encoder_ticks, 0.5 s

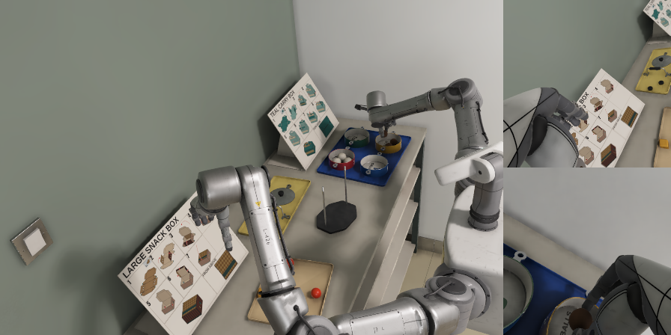R joints 93 98 -115 91 72 -79 115, 509 -769 878, 0 0 -100, -18 -98 0, 13, tips 15 29 134, 17 69 135, 7 47 74, -10 45 66. L joints 95 76 -37 90 102 -99 14, 603 349 1251, 0 0 -100, -87 50 0, 104, tips 9 10 133, 25 -112 135, 6 -113 135, -11 -113 131. Torso joints 560. Base. Camera 36 987 1995, 47 -68 -56, -87 -47 -15
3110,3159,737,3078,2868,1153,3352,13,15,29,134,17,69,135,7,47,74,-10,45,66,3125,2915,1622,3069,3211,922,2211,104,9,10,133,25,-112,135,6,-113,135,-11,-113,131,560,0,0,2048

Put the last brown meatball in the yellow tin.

3082,3126,703,3059,2875,1206,3392,0,15,33,133,17,67,134,7,47,74,-10,45,66,3125,2916,1622,3070,3211,923,2211,104,9,10,133,25,-112,135,6,-113,135,-11,-113,131,560,0,0,2048
